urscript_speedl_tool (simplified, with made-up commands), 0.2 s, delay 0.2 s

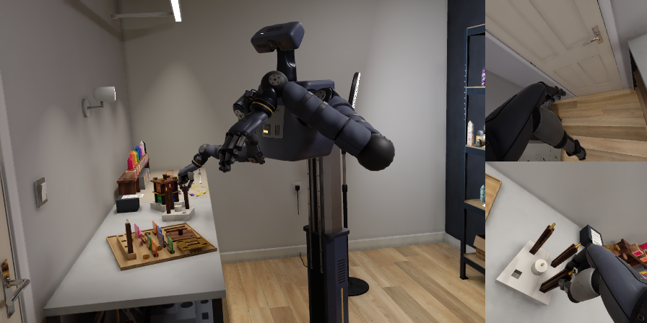R -319 485 2262, -6 100 2, -99 -6 10, 0, tips 15 39 122, 16 62 126, 7 45 63, -10 43 56, -22 41 51. L -11 190 1161, 0 100 0, 84 0 54, 96, tips 15 12 123, 21 -106 124, 4 -106 125, -13 -107 122, -28 -104 102. Base. Camera 625, -1 16 99, 100 6 0

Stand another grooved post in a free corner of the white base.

right: speedl(in_tool([0.002, 0.000, 0.023, 0.00, 0.00, 0.00]), a=5)
right: rq_move(255)
right: set_thumb([0.000, 0.000, 0.000])
right: set_index([0.000, 0.000, 0.000])
right: set_middle([0.000, 0.000, 0.000])
right: set_ring([0.000, 0.000, 0.000])
right: set_little([0.000, 0.000, 0.000])
left: speedl(in_tool([-0.028, 0.006, 0.010, 0.01, 0.02, 0.00]), a=5)
left: rq_move(0)
left: set_thumb([0.000, 0.000, 0.000])
left: set_index([0.000, 0.000, 0.000])
left: set_middle([0.000, 0.000, 0.000])
left: set_ring([0.000, 0.000, 0.000])
left: set_little([0.000, 0.000, 0.000])
set_base([0.000, 0.000, 0.00])
